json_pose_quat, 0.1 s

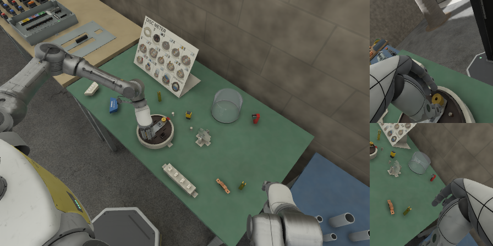R 525 -439 312, 0 0 -100, 87 50 0, 54, tips 11 2 134, 16 99 135, 7 47 80, -11 43 71. L 507 148 74, -3 -6 -100, 42 90 -6, 26, tips 15 -29 134, 25 -72 135, 6 -72 135, -11 -72 131. Base. Camera 229 -372 1044, 39 36 -84, 68 -73 1
{"right": {"position": [0.525, -0.439, 0.312], "rotation": [0.002, -0.500, -0.866, 0.000], "gripper": 0.054, "thumb": [0.011, 0.002, 0.134], "index": [0.016, 0.099, 0.135], "middle": [0.007, 0.047, 0.080], "ring": [-0.011, 0.043, 0.071]}, "left": {"position": [0.507, 0.148, 0.074], "rotation": [0.007, -0.217, -0.976, 0.031], "gripper": 0.026, "thumb": [0.015, -0.029, 0.134], "index": [0.025, -0.072, 0.135], "middle": [0.006, -0.072, 0.135], "ring": [-0.011, -0.072, 0.131]}, "base": [0.000, 0.000, 0.000]}

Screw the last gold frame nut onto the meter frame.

{"right": {"gripper": 0.055, "ring": [-0.011, 0.043, 0.070]}, "left": {"gripper": 0.024, "thumb": [0.015, -0.030, 0.134], "index": [0.025, -0.070, 0.135], "middle": [0.006, -0.070, 0.135], "ring": [-0.011, -0.071, 0.131]}}
